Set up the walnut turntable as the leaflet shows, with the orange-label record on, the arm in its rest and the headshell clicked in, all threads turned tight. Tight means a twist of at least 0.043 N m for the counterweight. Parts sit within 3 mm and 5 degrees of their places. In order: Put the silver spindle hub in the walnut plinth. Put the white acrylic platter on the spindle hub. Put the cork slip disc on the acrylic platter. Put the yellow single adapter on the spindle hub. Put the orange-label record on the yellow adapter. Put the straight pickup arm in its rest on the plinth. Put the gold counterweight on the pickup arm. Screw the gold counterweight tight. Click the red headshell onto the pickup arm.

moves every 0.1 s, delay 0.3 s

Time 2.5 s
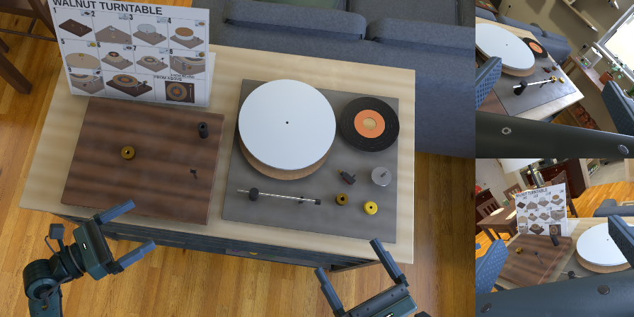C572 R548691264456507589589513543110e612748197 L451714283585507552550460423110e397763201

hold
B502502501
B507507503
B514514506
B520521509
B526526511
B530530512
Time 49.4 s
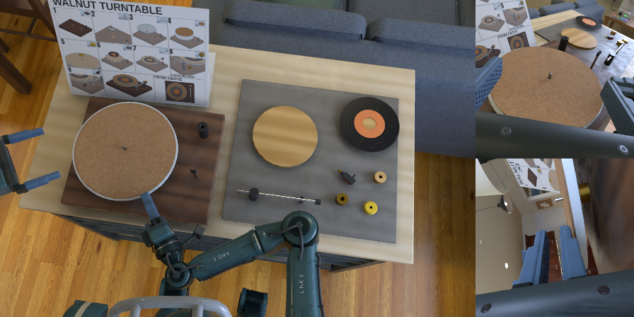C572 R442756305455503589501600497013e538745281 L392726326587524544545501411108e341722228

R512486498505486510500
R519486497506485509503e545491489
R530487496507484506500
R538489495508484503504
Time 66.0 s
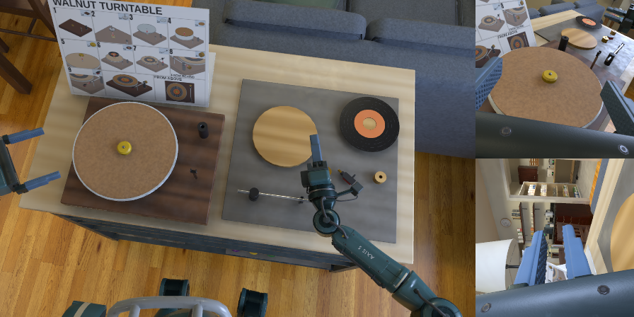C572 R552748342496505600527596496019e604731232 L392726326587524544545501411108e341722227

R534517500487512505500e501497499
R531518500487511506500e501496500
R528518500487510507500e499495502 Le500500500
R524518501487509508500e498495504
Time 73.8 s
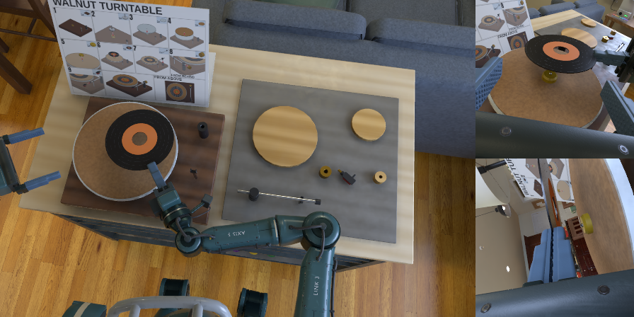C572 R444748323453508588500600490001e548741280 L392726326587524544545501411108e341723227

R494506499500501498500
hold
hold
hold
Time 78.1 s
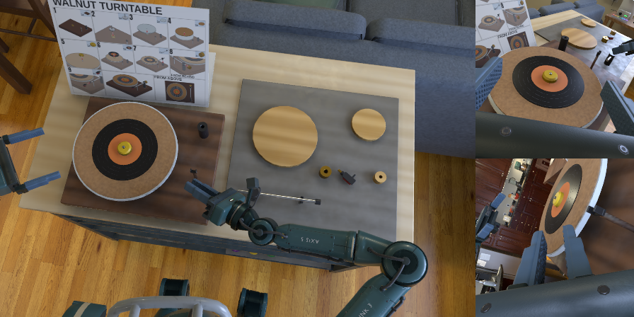C572 R473748312418517554547574548020e587718259 L392726326587523544545501411108e341723227

R537507499508489488500
R536508499508488489500
R535509499508488489500
R533510499508489489500
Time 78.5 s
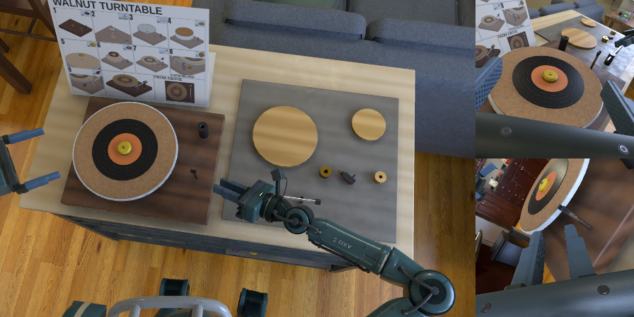C572 R490751311413525542549559565023e598720245 L392726326587524544545501411108e341723227

R530510499508489489503
R528511499508488489500
R527512500508488489500
R523512500508489489500
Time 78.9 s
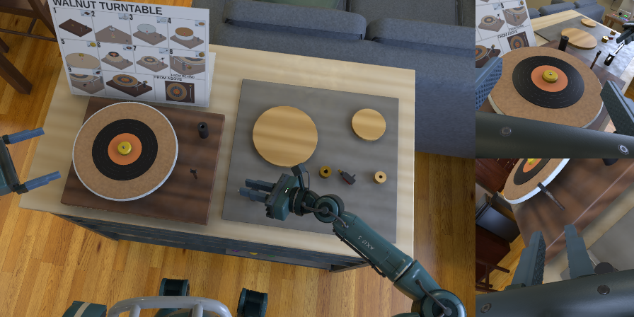C572 R506755311412536531544541580023e603724237 L392726326587524544545501411108e341723228

R519512499508489489500
R516513499508489488500
R512513500508489488500
R508513500508489490500
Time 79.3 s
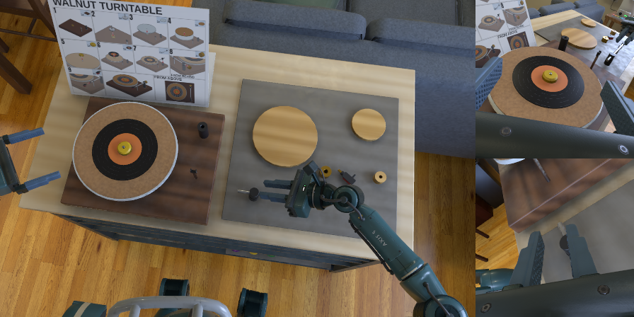C572 R517760311414547520535524591026e603725235 L392726326587524544545501411108e341723228

R505512500507491491500
R503509500504494493500
R502505500503496496500
R501502500502498498500
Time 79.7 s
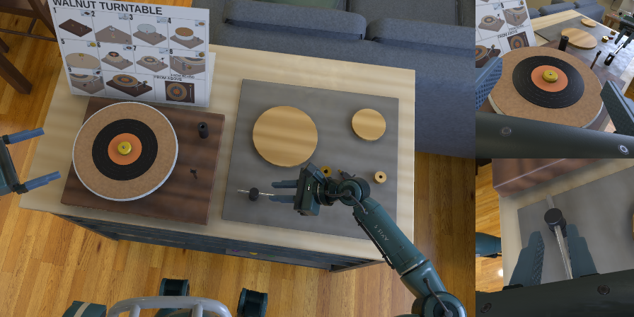C572 R523765310421559513521507598026e602725237 L392726326587524544545501411108e341723227

hold
hold
hold
R496506500
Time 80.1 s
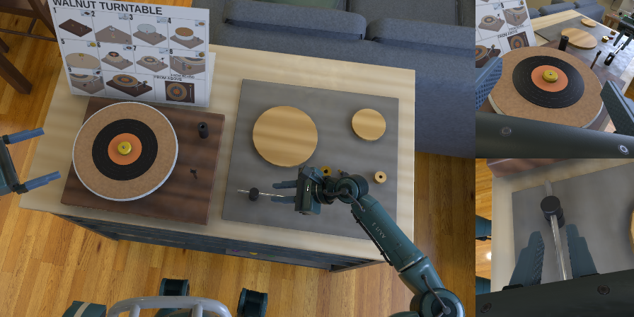C572 R524768310424564511514500599026e602725239 L392726326587524544545501411108e341723227

R492512501
R489516501
R487517501500500500496
R489515500e496502507
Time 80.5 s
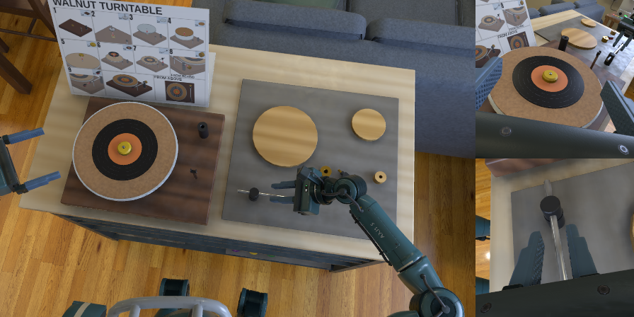C572 R523770310424564511514501599026e602725239 L392726326587524544545501411108e341723228

R493511501e496500507
R496505501
hold
R500500499
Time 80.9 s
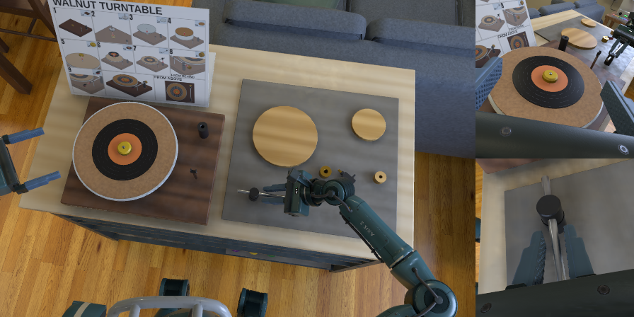C572 R518776311424565510514501599022e600727242 L392726326587524544545501411108e341723227

R500500500500500500478
hold
R500500500
hold
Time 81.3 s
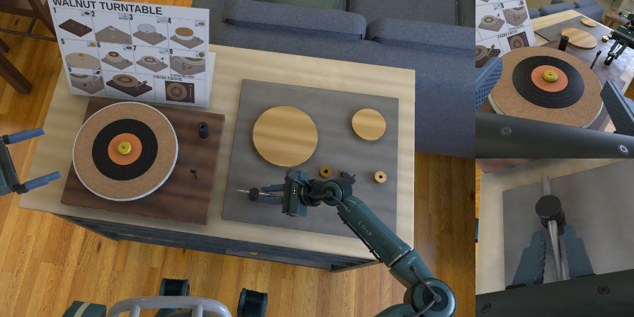C572 R517777311424564510514501599021e600727243 L392726326587524544545501411108e341723228

hold
hold
R500494500
R500488500
R500482501500501500500
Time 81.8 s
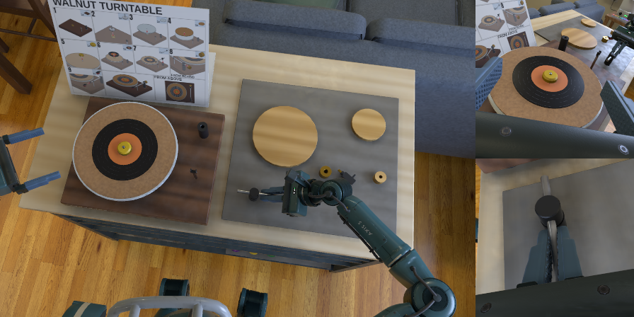C572 R517777311424564510514501599008e600727243 L392726326587524544545501411108e341723227

R500480502500503500500
R498480503500509500500
R497481505500514500500
R495482508500517500500
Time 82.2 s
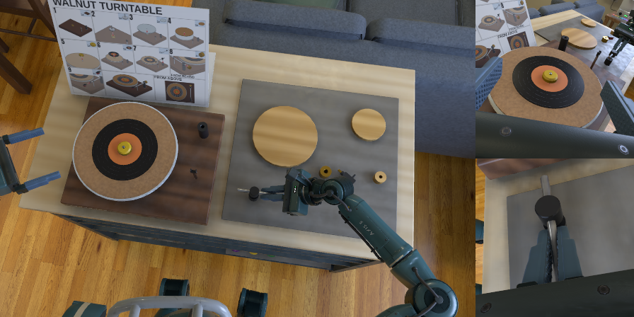C572 R517773311424565511515501599008e600725243 L392726326587524544545501411108e341723227

R493482511500518500500
R490483512501518500500e496477501
R488484513500518500500
R486484514500518500500
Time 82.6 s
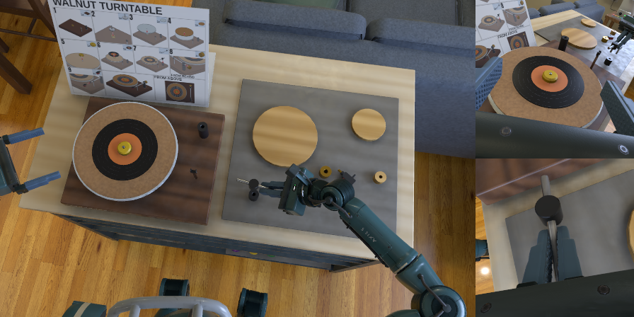C572 R516764313428565525533501594008e601720240 L392726326587524544545501411108e341723228

R484485516500519500500
R483487517500519500500
R483488517500518500500e476471517
R483489518500518501500e477483519
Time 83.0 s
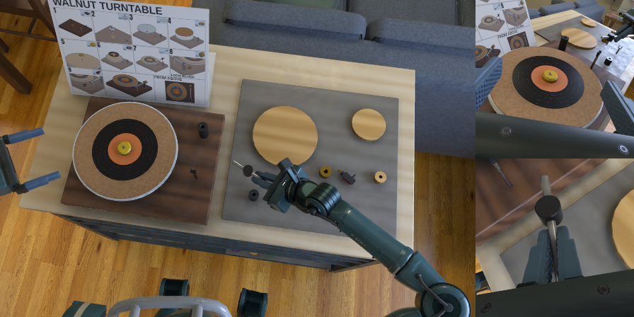C572 R511757319438565544558500582008e598709242 L392726326587524544545501411108e341723227

R483490519500519501500e475488522
R482491519500519501500
R481492519500519501500
R482495518500519500500
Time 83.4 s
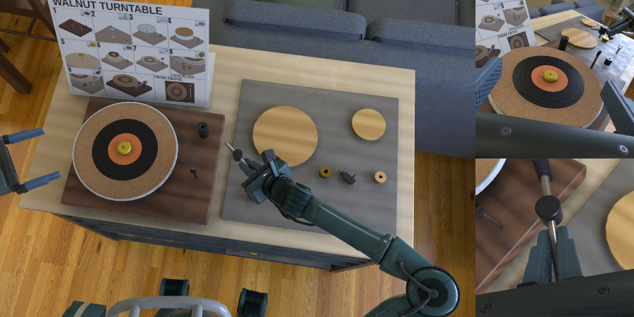C572 R503752327452565559578500563008e587696250 L392726326587524544545501411108e341723227

R483497517500518500500
R484498517500518500500
R484499516501518500500
R485501515501518500500e460496516
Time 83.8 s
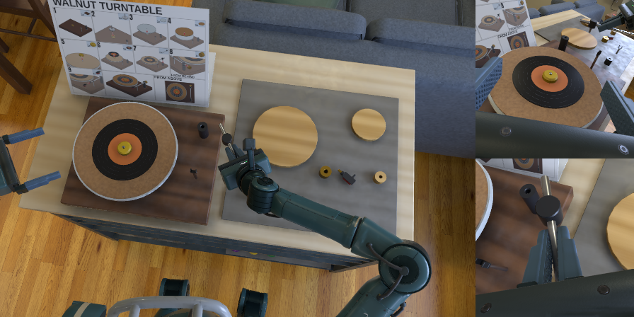C572 R495749335471565570592500538008e574693260 L392726326587524544545501411108e341722227

R487503514500518500500e460497514
R490504511500517500500
R493505509500515500500
R495504506500511500500
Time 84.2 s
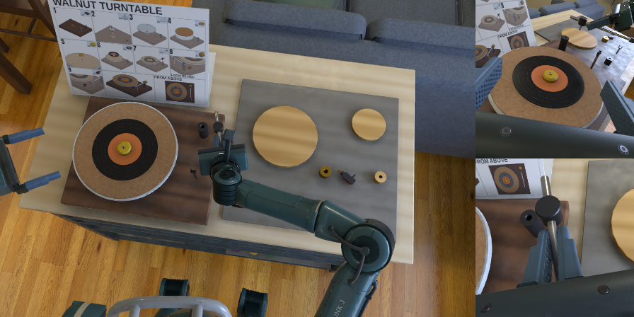C572 R488749343491565576599500512008e558691269 L392726326587524544545500411108e341723227

R497502503501506500500
R499501501501503500500
R500500500500501500500
R500500500
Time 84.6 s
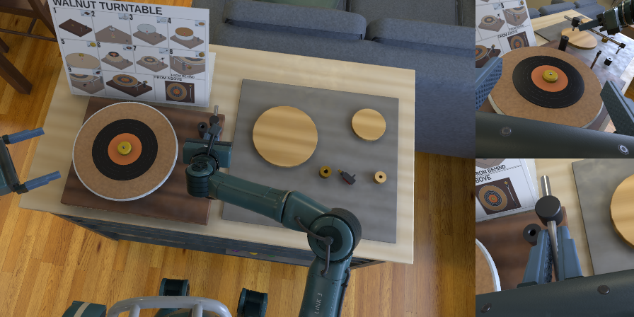C572 R484751347509565576599499489008e544692273 L392726326587524544545501411108e341723227

hold
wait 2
R495500501
R489501502
R482503503
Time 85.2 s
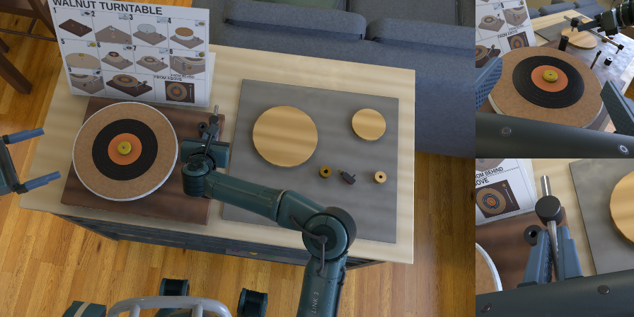C572 R484751347511564576599500486008e543692274 L392726326587524544545501411108e341723227

R480504504
R485505502499500501500
R493507501
R498508500
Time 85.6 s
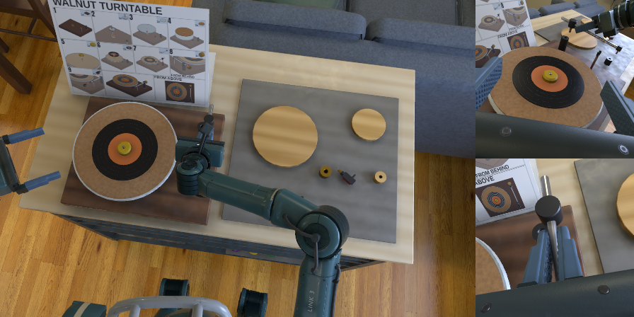C572 R480752348511564576599499486008e539693275 L392726326587524544545501411108e341723227

R500509500
R500511500
R500512500
R500515500
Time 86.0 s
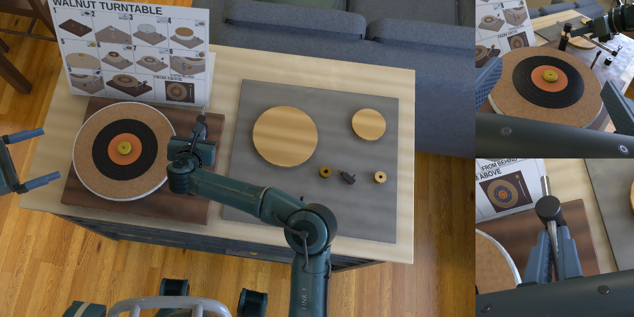C572 R476755349510565575599500486008e535696276 L392726326587524544545501411108e341723227

R500513502
hold
hold
hold
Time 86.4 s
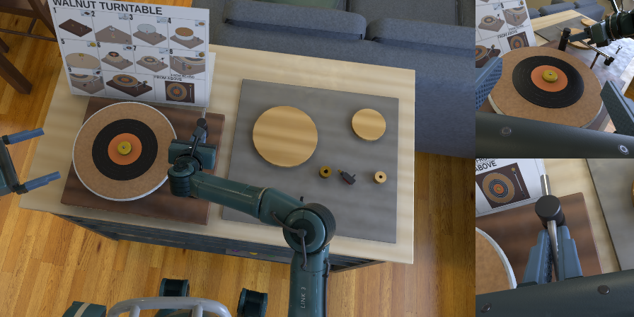C572 R476759349510565575599500486008e535698277 L392726326587524544545500411108e341723227

R500501501501500500518
hold
R500501500
hold
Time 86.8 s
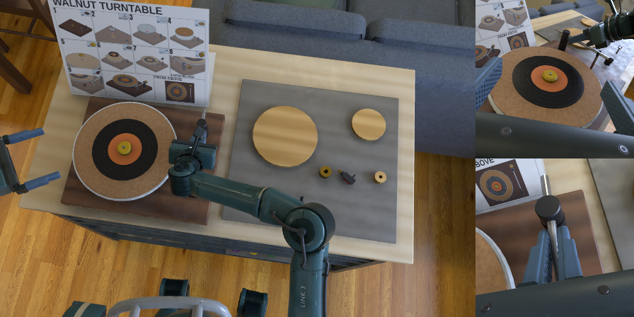C572 R476760349510566575599500486008e535699278 L392726326587524544545501411108e341723227

hold
hold
R500494498e499493497
R499487495
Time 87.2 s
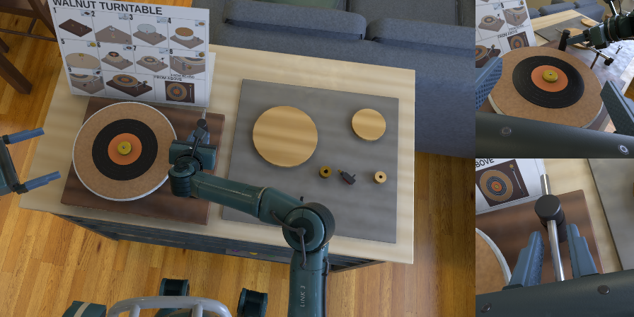C572 R476761349510565575599500486026e535699278 L392726326587524544545501411108e341723227

R498479490
R499474488500499500503
R503476491500493500500
R508481495500487500503
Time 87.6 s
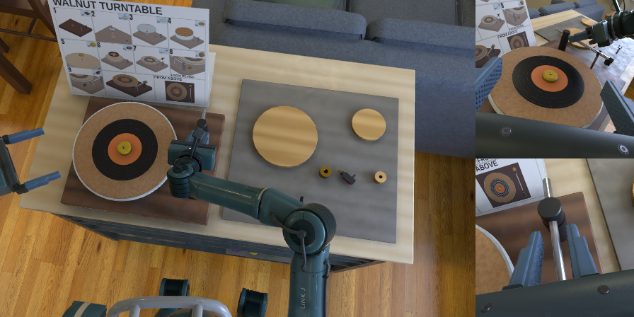C572 R475757347510565575599500486026e535696277 L392726326587524544545501411108e341723228

R515487497501484500500
R522492497501483501503
R530496496501482501500e551501484
R537499495501482501500e554504479
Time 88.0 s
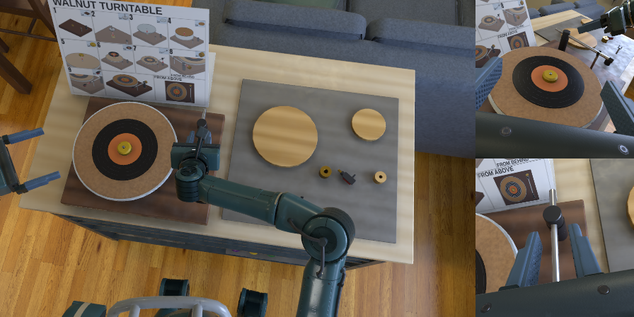C572 R477747344500565576600500500030e542691273 L392726326587523544545501411108e341723228

R543503494501483501500e556510475
R546506494501483501504e554514471
R547508493500484500500
R547508493500485500500
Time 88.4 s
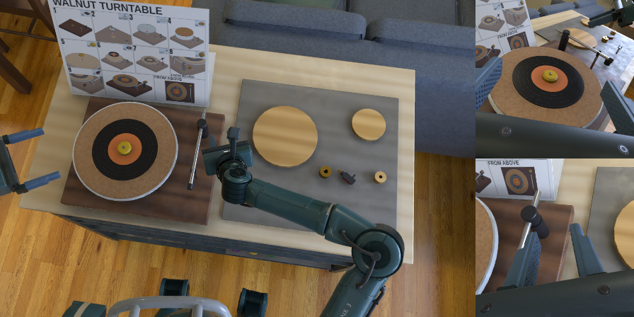C572 R492746342478563574596502527033e564691266 L392726326587523544545501411108e341723228

R545509494501486500500
R544511494501487500504
R543511494500487500500
R544512493500486500500e526538475
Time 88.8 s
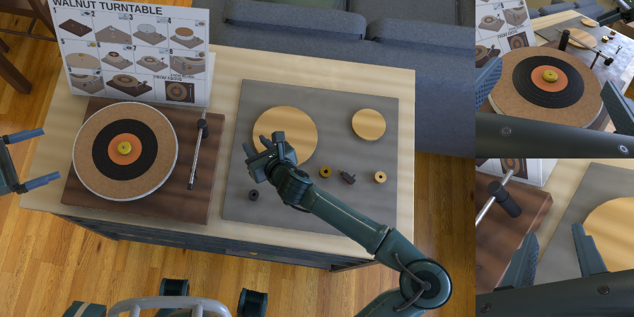C572 R513749338461562568587502549037e586698252 L392726326587523544545501411108e341723228

R545514492501486500500
R546515492501485500504
R545515492501484500500
R544517492501483500500
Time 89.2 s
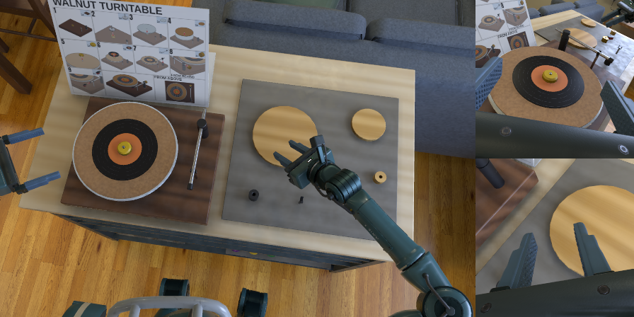C572 R532754335448561559576503565041e599711240 L392726326587524544545500411108e341723228

R543519493501483501500
R541520493501482501500
R534521493501482500500
R527521494502482500503
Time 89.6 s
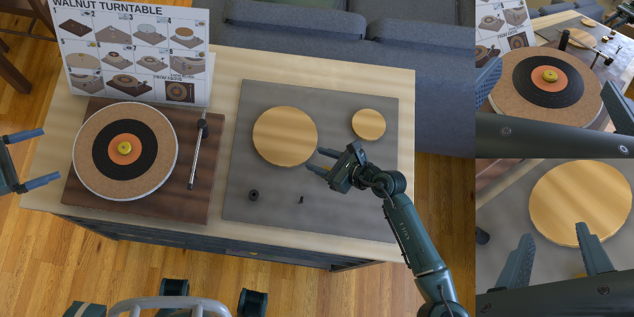C572 R553761332435560546559502581045e604723233 L392726326587524544545501411108e341723228

R519519495502483500500
R511517496501485500500
R505512498500488500500
R502508499500492500500
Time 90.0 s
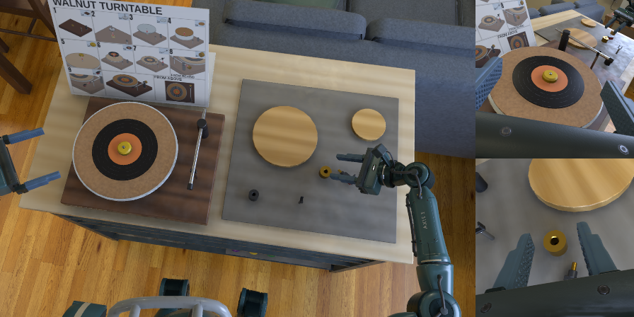C572 R567770329424558528535501594048e602730238 L392726326587524544545501411108e341723228

R500504499
R500502499
hold
hold
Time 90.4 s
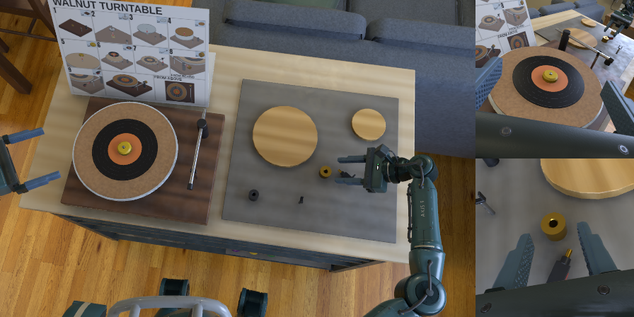C572 R569775328420558515520501598048e598733246 L392726326587524544545501411108e341723228

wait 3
R500500501
hold
hold
R498502501
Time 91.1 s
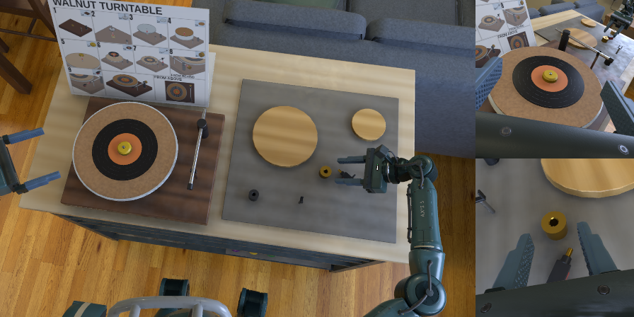C572 R569775328420558516520501598048e598733246 L392726326587524544545501411108e341723228

R495506501
R490510501e500500500
R488513501501499500496 Le500499500
R488511502
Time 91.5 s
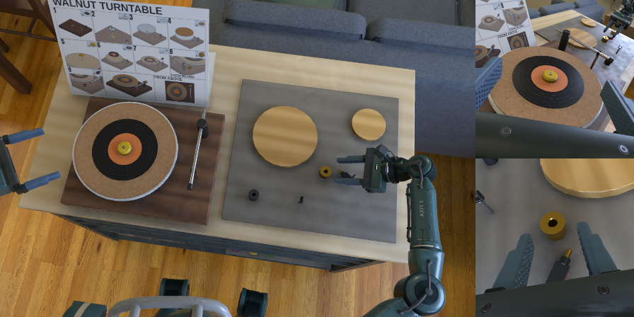C572 R569776328420558516520501598048e597733246 L392726326587524544545501411108e341723228

R490510502500500500495
R493508501
R494505501
hold
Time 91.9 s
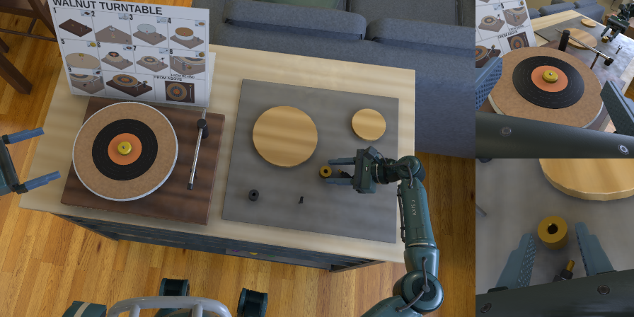C572 R564781329420558515519500598041e597733247 L392726326587524544545501411108e341723228

R499501500
R500501500500500500460
hold
hold
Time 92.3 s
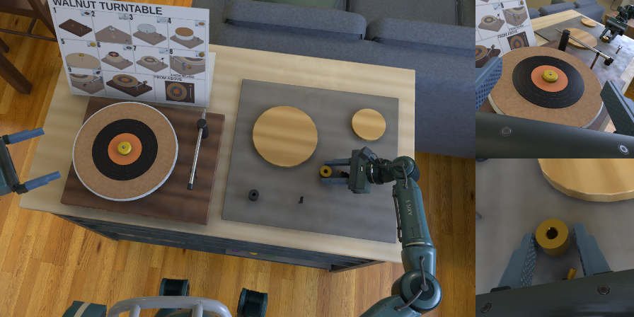C572 R562783329420558515519500598041e597734247 L392726326587524544545501411108e341723228

hold
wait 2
R500495500
R500489500501500500500
R498483502505499498500
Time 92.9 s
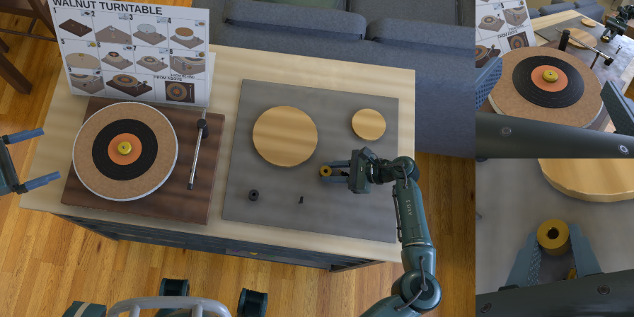C572 R561783329420558515519500598031e597734247 L392726326587524544545501411108e341723227

R495481504510498497500
R491480508514498496500
R487481510516498495500
R482483513517497495500
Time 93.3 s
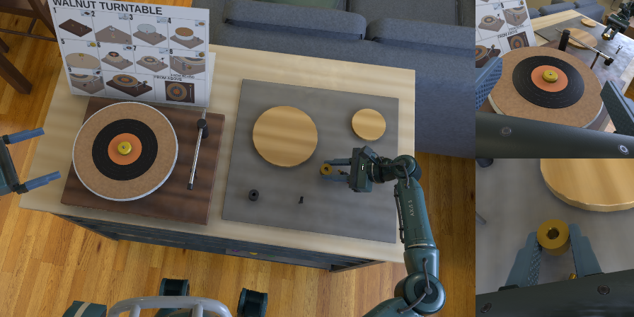C572 R561778330421559518518495598031e598733246 L392726326587524544545501411108e341723228

R478484515517497496500
R473485518516497496500
R470486520516497495500
R466487522517497495500
